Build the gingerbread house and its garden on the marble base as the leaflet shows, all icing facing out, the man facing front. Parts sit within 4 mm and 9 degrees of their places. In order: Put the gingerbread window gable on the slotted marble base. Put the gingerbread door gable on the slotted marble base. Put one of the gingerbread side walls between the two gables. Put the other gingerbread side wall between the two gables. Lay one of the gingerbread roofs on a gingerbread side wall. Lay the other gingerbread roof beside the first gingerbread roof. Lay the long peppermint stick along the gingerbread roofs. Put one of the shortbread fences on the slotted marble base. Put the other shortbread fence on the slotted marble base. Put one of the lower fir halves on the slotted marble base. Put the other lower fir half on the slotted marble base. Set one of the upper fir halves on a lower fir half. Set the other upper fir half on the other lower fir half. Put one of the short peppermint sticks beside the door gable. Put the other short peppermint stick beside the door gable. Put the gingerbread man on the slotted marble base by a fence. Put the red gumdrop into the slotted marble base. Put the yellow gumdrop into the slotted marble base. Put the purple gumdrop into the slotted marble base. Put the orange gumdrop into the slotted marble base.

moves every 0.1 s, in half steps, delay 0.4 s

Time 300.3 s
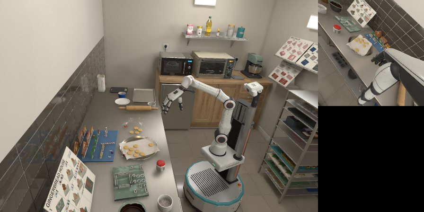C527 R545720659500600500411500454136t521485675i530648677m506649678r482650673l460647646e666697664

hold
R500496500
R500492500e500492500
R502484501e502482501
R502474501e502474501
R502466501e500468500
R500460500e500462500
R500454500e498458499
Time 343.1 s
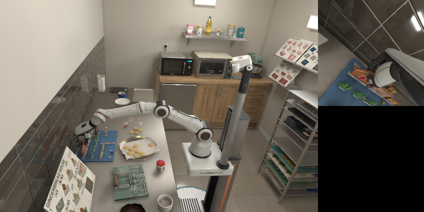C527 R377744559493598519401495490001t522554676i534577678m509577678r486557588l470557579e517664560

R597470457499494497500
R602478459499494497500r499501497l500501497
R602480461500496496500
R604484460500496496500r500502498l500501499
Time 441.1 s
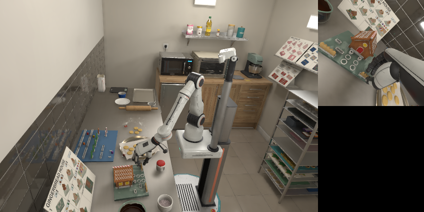C527 R487757528493599511403496476014t521549677i534584678m509584678r486557592l470556584e570623589

R398486517504504501500
R394488518504504501500
R396490517503504503500
R392490517503504503500
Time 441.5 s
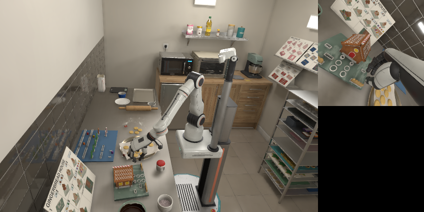C527 R477750529493599513402496479014t521549677i534584678m509584678r486557593l470556584e570622591

R394490518503504503500
R396492519502504505500
R397492519502504505500
R395492520503504503500
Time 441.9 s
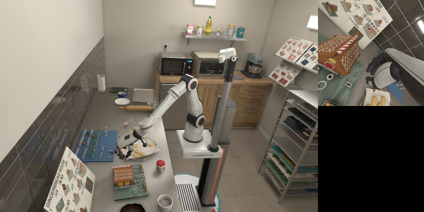C527 R453748533494598516402497481014t521549677i534584678m509584678r486557594l470556584e558627586

R394494522505504504500
R395496525504504506500
R395498527502504505500
R397502532502504505500
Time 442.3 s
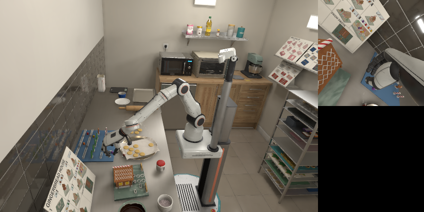C527 R430747537495598519401498484014t521549677i534584678m509584678r486557594l470556584e545634582

R403508539t500499500i500502500m500502500
R428514540502502505500
R452514539
R478508523
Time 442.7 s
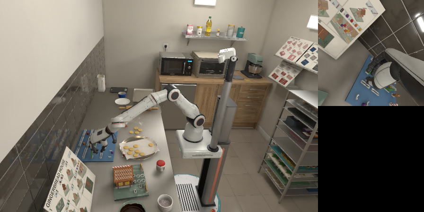C527 R407747542495597522401498487014t521549677i534584678m509584678r486557594l470556584e531644580

R494500509
hold
hold
R502512501
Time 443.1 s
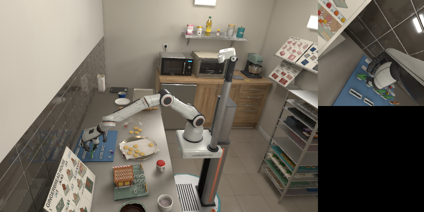C527 R393750550494597524401497489017t521548677i534586678m509586678r486557594l470556584e521655581

R501526503
R501544503
R501550503
R504546501
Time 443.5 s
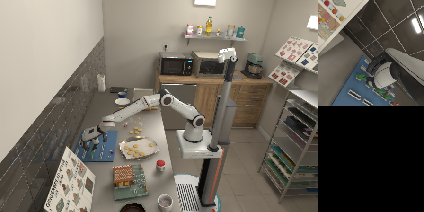C527 R393751550493597524401496489017t521548677i534586678m509586678r486557594l470556584e520655581

R502528501
R504512501
hold
R501496503
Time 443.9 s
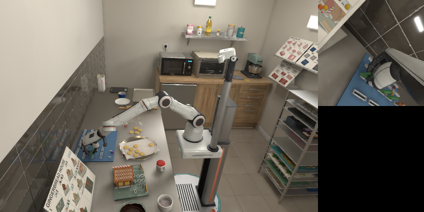C527 R392760550493597524401496489017t521548677i534586678m509586678r486557594l470556584e518658580

R501498503t501504500i500498500m500497500
Rt501506500i500496500m500495500
Ri500496500m500495500
Rt500505500i500495500m500495500
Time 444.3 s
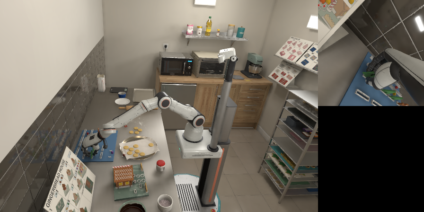C527 R393763550493597524401496489017t521548677i534586678m509586678r486557594l470556584e517659580

Rt500505500i500495500m500495500
Rt500505500i500495500m500495500
Rt500501500i500499500m500499500
Rt500505498i499499499m500498499r500500499
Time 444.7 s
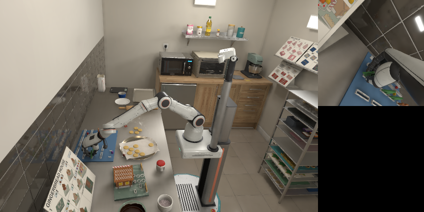C527 R393763550493597524401496488007t522553677i534582678m509581678r486557594l470556584e517660580

Rt501510496i499497498m500497497r500500496l500500497
Rt501512496i499496498m500496497l501500496
R501494503t501510497r500500496
R502476501i499495499m499495498r500500496l501501496
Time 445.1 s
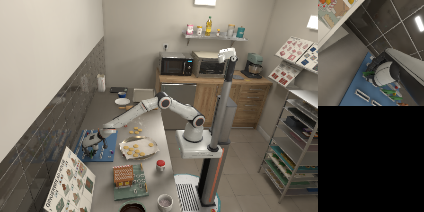C527 R393763550493597524401496488003t522554678i534579678m509578679r486557594l470556584e517659580

R504456500r500500496
R513438494r500501496l500501497
R522430487r500501496l500501497
R536424475
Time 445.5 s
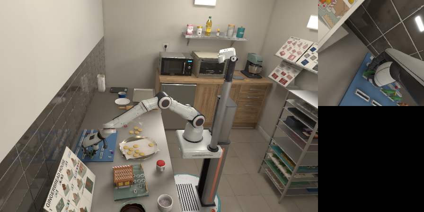C527 R393763550493597524401496489001t522556677i534579678m509579678r486557589l470556580e517659580

R549424464r500501496l500501497
R560438453501498498500
R567450441501496498500r499501497l500501497
R572460434501496498500r499502498l500501498
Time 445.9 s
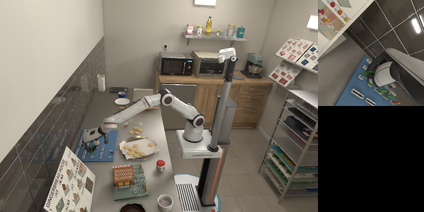C527 R397747547492597523401495488001t522556677i534579678m508578678r486557584l470558576e524651580

R572468432
R574472428501496498500
R574474428r500502499
R573476430501496498500
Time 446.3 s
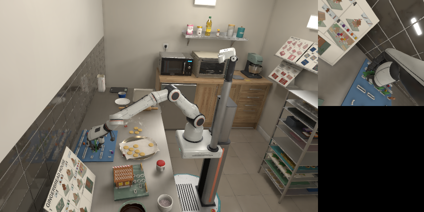C527 R409737536492597523401495487001t522556677i534579678m508578678r486558580l469559573e531644579

R576478429
R574478428499496497500
R574478428
R574482428501498498500
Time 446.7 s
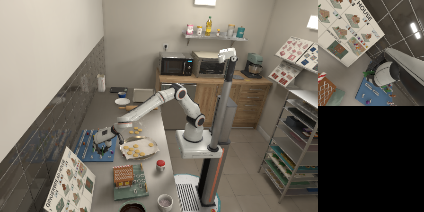C527 R424731520491597523401495484001t522556677i534579678m508578678r486560579l469559572e540639575

R575482426501496498500
R576488429501496498500
R578490428499496497500
R579500431499496497500
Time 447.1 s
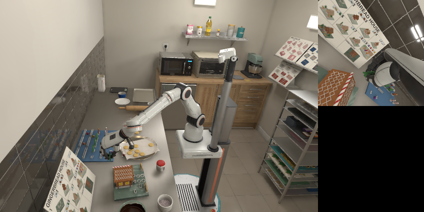C527 R442726502490597523402495481001t522556677i534579678m508578678r486561579l469559572e549637570

R579510432500496500500
R580526439500496500500
R576540451
R568562465499496497500
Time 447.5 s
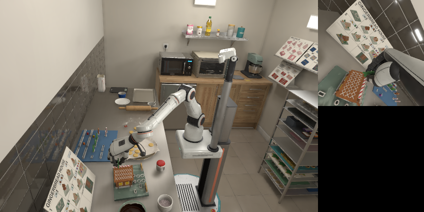C527 R456724488490597523402495479001t522556677i534579678m508578678r486561579l469559572e554637566

R556576479
R542588497
R532594513
R519580518500498500500
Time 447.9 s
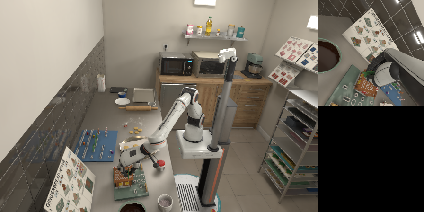C527 R473732475489597523403495477001t522556677i534579678m508578678r486561579l469559572e559639560

R509552516
R506528513t500510497i499495498m500496499
R501508507498500499500
hold
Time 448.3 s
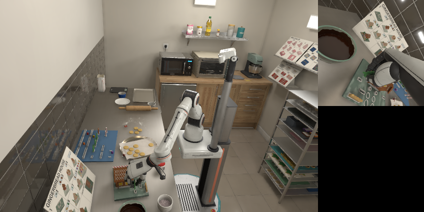C527 R481752475490597523403496475001t522556677i534579678m508578678r486561579l469559572e560641556

hold
R502502501
R504506501
R504508501501500503500
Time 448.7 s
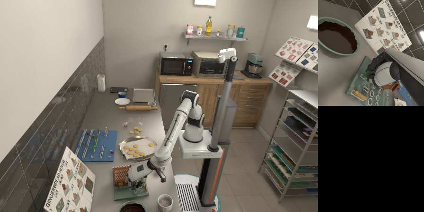C527 R482757476490597522403496475001t521556677i533578678m509579678r486561579l469559572e560642555

R501510503
R501512503
R501514503
hold
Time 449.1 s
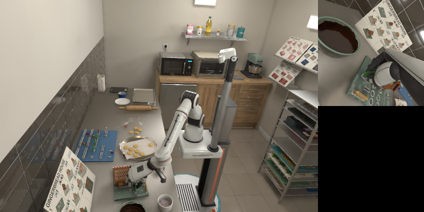C527 R482758476489597523403495475001t521556677i533578678m509578678r486561579l469559572e559643554

hold
hold
R501498503
Rt501507498i499497499m500496498
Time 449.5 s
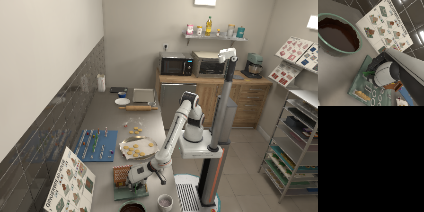C527 R482761476489597523403495475001t521556677i533578678m509579678r486561579l469559572e559644553

Rt500503499i500499499m500499499
Rt500499500i500501500m500501500
Rt500499500i500501500m500502500
Rt500498500i500502500m500502500
Rt500498500i500503500m500502500
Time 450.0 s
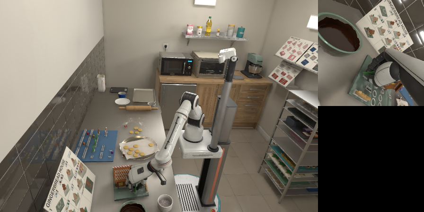C527 R482761476489597523403495475002t521556677i533579678m509578678r486561579l469559572e559644553

Rt500495500i500505500m500504500r500499502l500499502
Ri500503500
Rr500497509l501497507
Rr500498506l501498505
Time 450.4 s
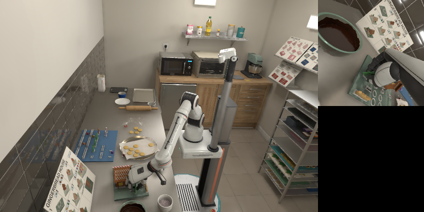C527 R482761476489597523403495475006t521553677i533580678m509581678r486561579l469559572e559644553

Rl502497505
R499498502r500498505l501499506
R499494502
R499478502
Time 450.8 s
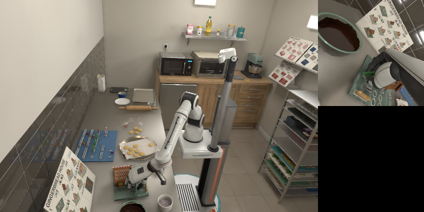C527 R482761476489597523403495475014t521549677i533584678m509584678r486558586l469556578e559644553

R501458503r500500502
R501444503r500501502l500500501
R501438503
R494432509498502499500
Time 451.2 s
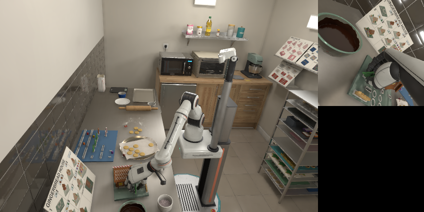C527 R482761476489597523403495475014t521549677i533584678m509584678r486556591l470555583e559644553

R486430518
R475424531496502499500
R464424542496502499500
R448440555494504498500
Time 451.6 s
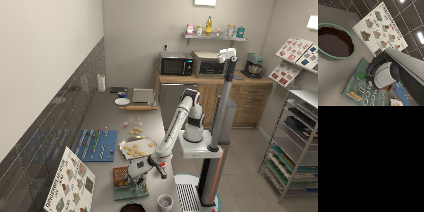C527 R482749476489597522403494475014t521549677i533584678m509584678r486557593l470555585e561640557

R435460566493504497500
R427480574493504497500
R424490577494506500500
R421502578494506500500
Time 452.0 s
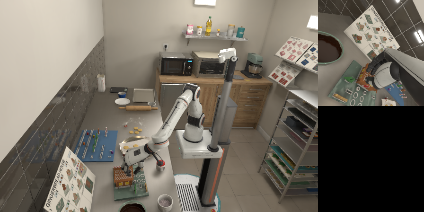C527 R475733483490598519403494477014t521549677i533584678m509584678r486557593l470555585e562634565

R423508575492504499500
R423510575492504499500
R424514577493504501500
R425516575493506501500
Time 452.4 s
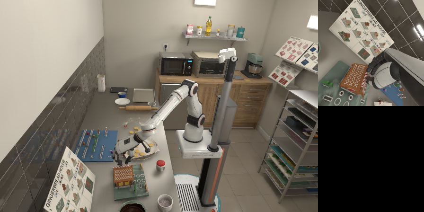C527 R459730499493599515402496480014t521549677i533584678m509584678r486557593l470555585e559631574

R425518574493506501500
R423518575493504501500
R426518576494504500500
R428518577494504500500
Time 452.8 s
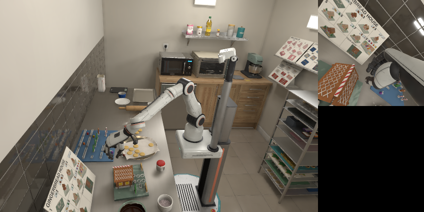C527 R442733515494599510402496483014t521549677i533584678m509584678r486557593l470555585e552631579

R428520577495504502500
R428522579495504502500
R430522578495502502500
R432524578497502503500
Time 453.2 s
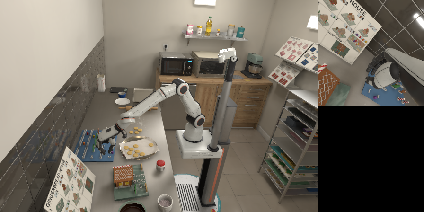C527 R425737530496600505401497487014t521549677i533584678m509584678r486557593l470555585e544634583

R431524582497502503500
R434526579497502501500
R438526579t500498500i500502501m500501500
R451522564
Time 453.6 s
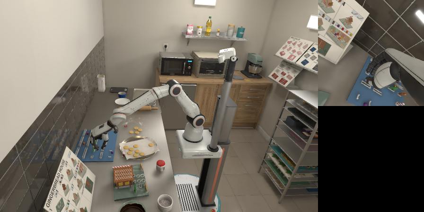C527 R409742547496600501401496489014t521549677i533584678m509584678r486557593l470555585e535639588

R463514550499502504500i500501500
R483506526
hold
hold
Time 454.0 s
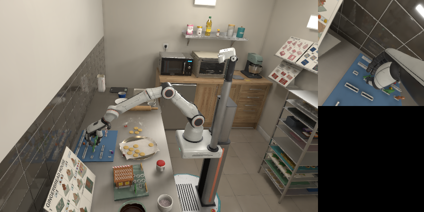C527 R395748564497600500401497490016t521548677i534585678m509585678r486557593l470555585e524646593

hold
hold
hold
hold
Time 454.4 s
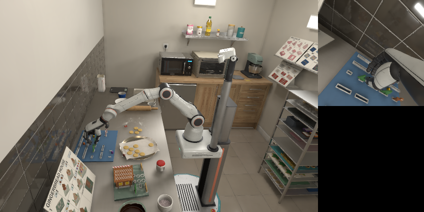C527 R391750568496600499401496490017t521547677i533585678m509585678r486557593l470555585e521649595

R502500501
hold
R502498501
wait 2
R502512501
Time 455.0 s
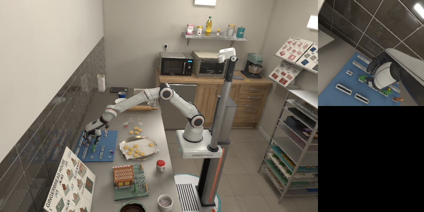C527 R391750568495600500401495490017t521547677i533585678m509585678r486557593l470555585e521649595

R502526501
R504544501
R501548503
R503544503
R504532501
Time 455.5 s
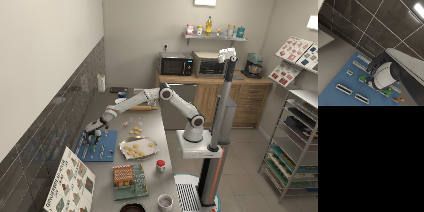C527 R391753568496600500401496490017t521547677i533585678m509585678r486557593l470555585e520650595

R502512501
hold
hold
Rt500504500i500498500m500496500
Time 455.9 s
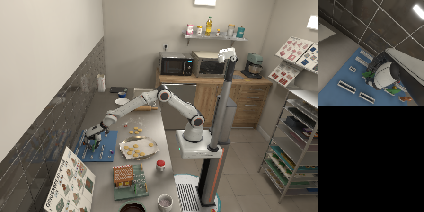C527 R391762568496600500401496490017t521547677i533585678m509585678r486557593l470555585e518653595

Rt500506500i500495500m500494500
Rt500506500
Rt500506500i500495500m500494500
Rt500506500i500495500m500494500
Rt500506500i500495500m500494500
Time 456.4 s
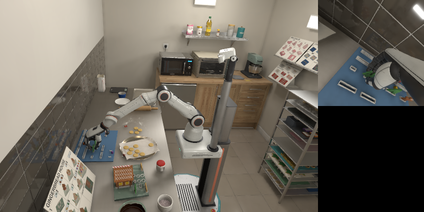C527 R391763568495600500401495490011t521550677i534583678m509582678r486557593l470555585e517654594

Rt500503499i500499500m500498499
Rt501507497i499498499m500497498r500501499l500501498
Rt501511495i499497498m499496496r500500496l501501496
Rt501512496i499496498m499495497
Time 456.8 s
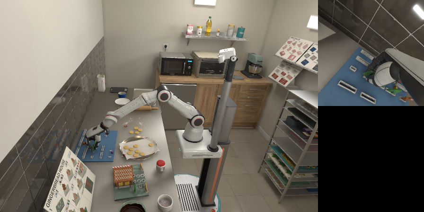C527 R391763568495600500401495490003t521554678i534579678m509577679r486557593l470555585e517654594

R502494501i499495498m499494497r500500496l501501496
R502478501r499500496l501501496
R507460499500498500500r499500496
R523452486r500501496l500501497
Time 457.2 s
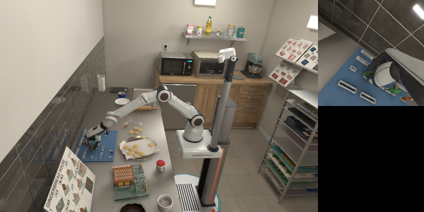C527 R391763568495600500401495490001t521555677i534579678m509577678r486557591l470556582e517654594

R543456472500498500500r500501496l500501497
R568472460
R583484454501496498500r500501496l500501497
R590492452501494498500
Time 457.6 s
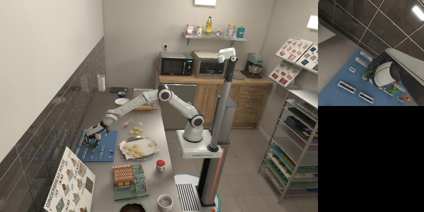C527 R392758568495600500401495490001t521555677i534579678m509577678r486557586l470557578e519652595

R591494455501494498500
R594496454501494498500r499502499l500501499
R593496455499494497500
R593498455
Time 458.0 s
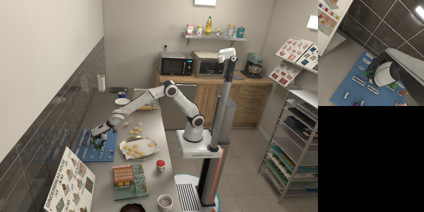C527 R409752557494600500401494487001t521555677i534579678m509577678r486558581l469559574e532640592

R593498455501496498500r500502499
R594498454501494498500
R596500454500494496500
R593504455500494496500
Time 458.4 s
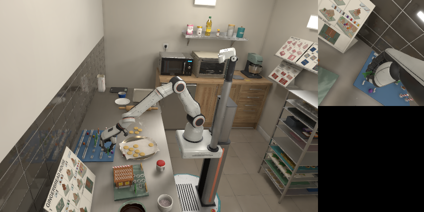C527 R426751549494600499402494483001t521555677i534579678m509577678r486560580l469560573e541634591

R592510457
R592514457501496498500
R591520457501494498500
R569522467
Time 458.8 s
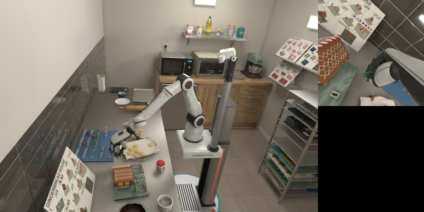C527 R446751538495600499402495480001t521555677i534579678m509577678r486561579l469560572e553628591

R548522478499496497500
R526514489
R510506497
hold
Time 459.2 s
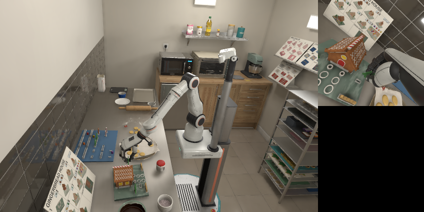C527 R465754529495600499403495476001t521555677i534579678m509577678r486561579l469560572e561625590

hold
hold
hold
R499500502499498497500
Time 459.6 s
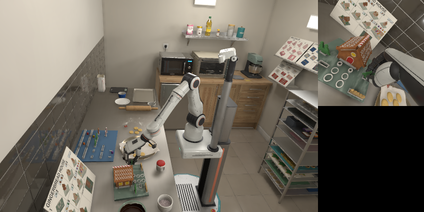C527 R470757526495600499403495475001t521555677i534579678m509577678r486561579l469560572e562625589

R497502503499496497500
R499506504
R501510503
R501512503
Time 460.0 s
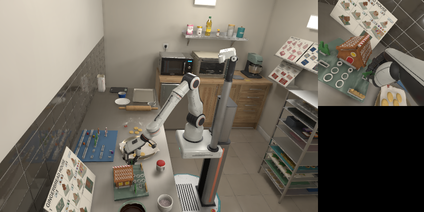C527 R470757526496600499403496475001t521555677i534579678m509577678r486561579l469560572e562625589

R501512503
R501508503
hold
hold
